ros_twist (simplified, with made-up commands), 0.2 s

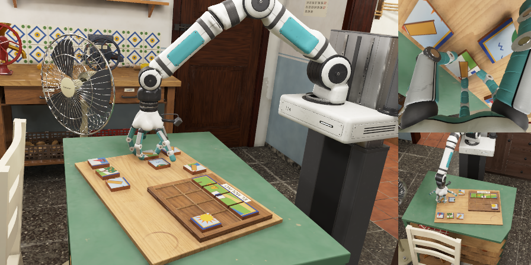R 647 -167 29, 0 0 -100, 99 10 0, 55, tips 0 -36 146, 112 -36 129, 20 29 148, -21 29 147, -112 -36 129. Base. Camera 1036 915 500, -45 -83 -32, -89 45 8

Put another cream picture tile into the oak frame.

twist: {linear: {x: 0.001, y: 0.006, z: 0.081}, angular: {x: 0.00, y: 0.00, z: 0.04}}
gripper: {position: 0.040}
thumb: {thumb_x: 0.000, thumb_y: 0.000, thumb_z: 0.000}
index: {index_x: 0.000, index_y: 0.000, index_z: 0.000}
middle: {middle_x: 0.000, middle_y: 0.000, middle_z: 0.000}
ring: {ring_x: 0.000, ring_y: 0.000, ring_z: 0.000}
little: {little_x: 0.000, little_y: 0.000, little_z: 0.000}
cmd_vel: {linear: {x: 0.000, y: 0.000}, angular: {z: 0.00}}
